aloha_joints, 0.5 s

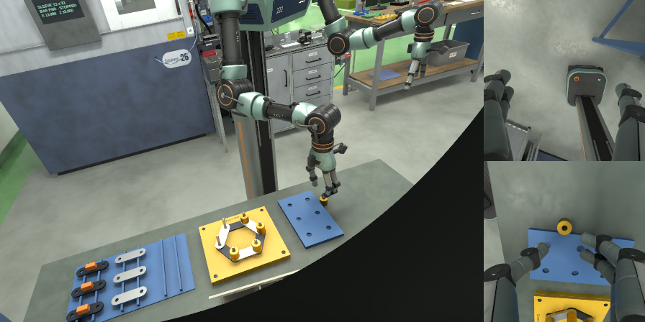R joints 2 16 90 16 -92 23, 430 -334 76, 0 0 -100, 92 -38 0, 39, tips 0 -29 145, 12 27 147, -12 27 147. L joints 18 4 97 4 -115 91, 498 261 210, 0 0 -100, 0 -100 0, 126, tips 0 75 145, 12 -74 147, -12 -74 147. Torso joints 945. Base. Camera 738 -942 680, -59 56 -58, 75 65 -14
[0.311, 0.075, 1.695, 0.078, -2.006, 1.581, 1.00, 0.000, 0.075, 0.145, 0.012, -0.074, 0.147, -0.012, -0.074, 0.147, 0.034, 0.278, 1.579, 0.274, -1.609, 0.395, 0.31, 0.000, -0.029, 0.145, 0.012, 0.027, 0.147, -0.012, 0.027, 0.147, 0.945, 0.000, 0.000, 0.000]

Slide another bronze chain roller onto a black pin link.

[0.311, 0.076, 1.696, 0.080, -2.006, 1.581, 1.00, 0.000, 0.075, 0.145, 0.012, -0.074, 0.147, -0.012, -0.074, 0.147, 0.045, 0.234, 1.534, 0.231, -1.576, 0.383, 0.31, 0.000, -0.029, 0.145, 0.012, 0.027, 0.147, -0.012, 0.028, 0.147, 0.945, 0.000, 0.000, 0.000]
